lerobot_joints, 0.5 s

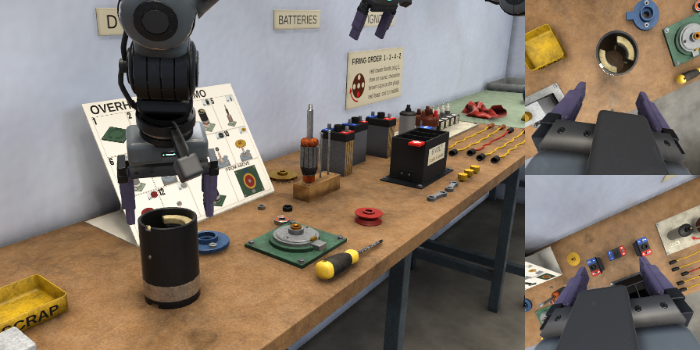R joints -5 -2 14 116 -18 -85 13, 467 -321 383, 42 -7 -91, -17 -99 0, 94. L joints -34 44 17 74 -51 -7 10, 219 559 181, 30 -20 -93, -54 -84 0, 94. Torso joints 774. Base. Camera -309 937 427, 65 -70 -30, -73 -68 -1
{"right_j1.pos": -5.1, "right_j2.pos": -1.8, "right_j3.pos": 14.3, "right_j4.pos": 115.9, "right_j5.pos": -17.9, "right_j6.pos": -85.2, "right_j7.pos": 13.5, "right_grip.pos": 100, "left_j1.pos": -34.3, "left_j2.pos": 44.2, "left_j3.pos": 17.5, "left_j4.pos": 74.0, "left_j5.pos": -50.6, "left_j6.pos": -7.2, "left_j7.pos": 10.0, "left_grip.pos": 100, "t1.pos": 773.9, "forward.pos": 0.0, "left.pos": 0.0, "turn_left.pos": 0.0}

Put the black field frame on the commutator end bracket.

{"right_j1.pos": -5.2, "right_j2.pos": -1.8, "right_j3.pos": 14.2, "right_j4.pos": 115.9, "right_j5.pos": -17.9, "right_j6.pos": -85.2, "right_j7.pos": 13.5, "right_grip.pos": 100, "left_j1.pos": -21.8, "left_j2.pos": 41.2, "left_j3.pos": 7.5, "left_j4.pos": 62.9, "left_j5.pos": -46.7, "left_j6.pos": -8.5, "left_j7.pos": 5.1, "left_grip.pos": 100, "t1.pos": 774.0, "forward.pos": 0.0, "left.pos": 0.0, "turn_left.pos": 0.0}
